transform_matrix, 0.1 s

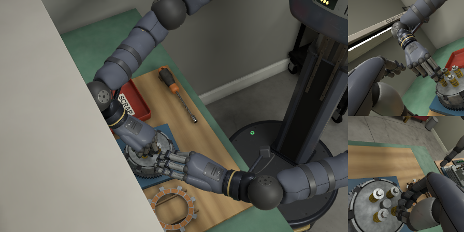R 591 -230 115, -1 -1 -100, -29 96 0, 7, tips 18 35 124, 23 55 125, 6 59 126, -10 40 58, -22 40 53. L 611 -90 184, 15 -60 -78, -19 76 -62, 96, tips 15 12 123, 21 -106 124, 4 -106 125, -13 -107 122, -28 -104 102. Base. Camera 999 203 1117, -44 -36 -82, -63 78 0
right matrix: -0.957 -0.289 -0.005 0.591 -0.289 0.957 -0.006 -0.230 0.007 -0.004 -1.000 0.115; gripper: 0.007; thumb: 0.018 0.035 0.124; index: 0.023 0.055 0.125; middle: 0.006 0.059 0.126; ring: -0.010 0.040 0.058; little: -0.022 0.040 0.053
left matrix: -0.970 -0.193 0.147 0.611 -0.243 0.760 -0.603 -0.090 0.005 -0.621 -0.784 0.184; gripper: 0.096; thumb: 0.015 0.012 0.123; index: 0.021 -0.106 0.124; middle: 0.004 -0.106 0.125; ring: -0.013 -0.107 0.122; little: -0.028 -0.104 0.102
base: 0.000 0.000 0.000

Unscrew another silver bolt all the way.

right matrix: -0.997 0.077 0.001 0.591 0.077 0.997 0.001 -0.230 -0.001 0.001 -1.000 0.115; gripper: 0.015; thumb: 0.017 0.032 0.124; index: 0.023 0.060 0.125; middle: 0.006 0.063 0.126; ring: -0.010 0.041 0.058
left matrix: -0.970 -0.193 0.147 0.610 -0.243 0.760 -0.603 -0.091 0.005 -0.620 -0.784 0.184
